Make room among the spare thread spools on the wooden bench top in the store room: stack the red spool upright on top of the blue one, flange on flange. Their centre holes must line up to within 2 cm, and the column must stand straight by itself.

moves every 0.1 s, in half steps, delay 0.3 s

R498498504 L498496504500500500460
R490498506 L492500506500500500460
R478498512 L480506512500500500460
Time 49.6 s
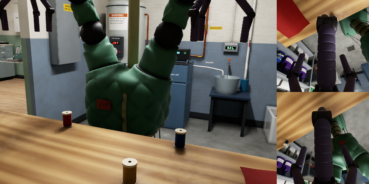C513 R431499402500600500407500536102e422420488 L537502369500600500407500536102e554419452

R452496521 L454520523
R422496533 L426534539500500500468
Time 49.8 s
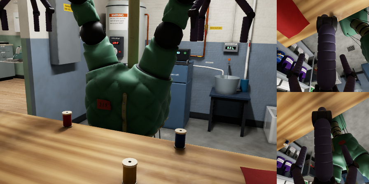C513 R431499403500600500407500536102e422420488 L537502369500600500407500536101e554419452

R399496543 L397544551
R389498547 L379550561
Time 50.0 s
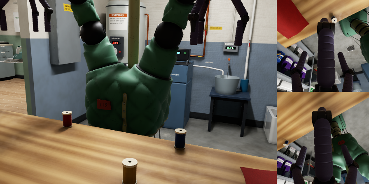C513 R430499403500600500407500536102e421420488 L535503369500600500407500536082e553419452

R397498543 L369554564
R412498537 L367554566
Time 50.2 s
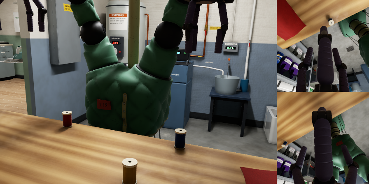C513 R424499405500600500407500536102e420419490 L530506372500600500407500536058e552419453

R432496529 L367554566
R450496521 L365554568
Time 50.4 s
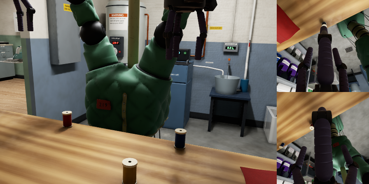C513 R415499409500600500407500536102e416419494 L520510376500600500407500536058e550418453

R470496516 L365554568
L365554568
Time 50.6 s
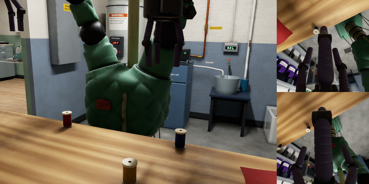C513 R408499411500600500407500536102e414418497 L510514381500600500407500536058e547418453

L367556566
L367556566
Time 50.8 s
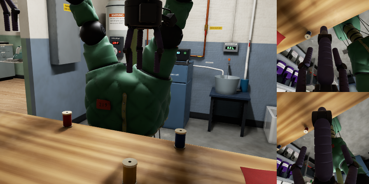C513 R405499413500600500407500536102e412418498 L500519386500600500407500536058e544418452

R500498502 L367560566
L367562566
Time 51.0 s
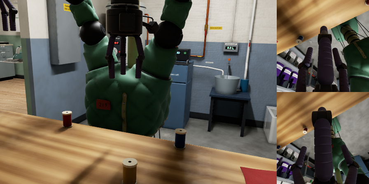C513 R403499413500600500407500536102e412418499 L489523391500600500407500536058e539419451

L371568564
L375572561
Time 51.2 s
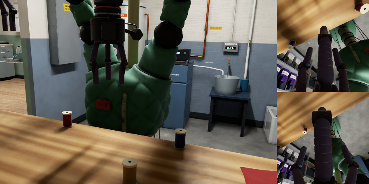C513 R403499414500600500407500536102e412418499 L479528396501600500407500536058e533420449

L391578555
L411578545
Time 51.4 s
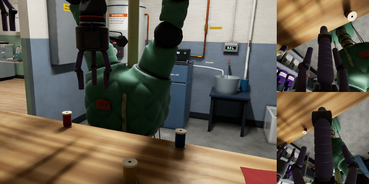C513 R403499413500600500407500536102e412418499 L469533401501600500407500536058e527422447

L440570531
L464556520
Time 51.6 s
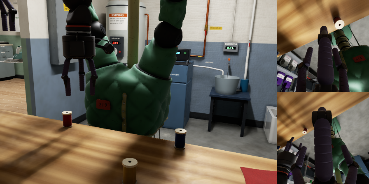C513 R403499413500600500407500536102e412418499 L459538406501600500407500536058e519425446

L484538510
hold
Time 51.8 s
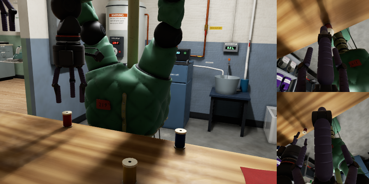C513 R403499413500600500407500536102e412418499 L452545409501600500407501536058e512428444

hold
hold
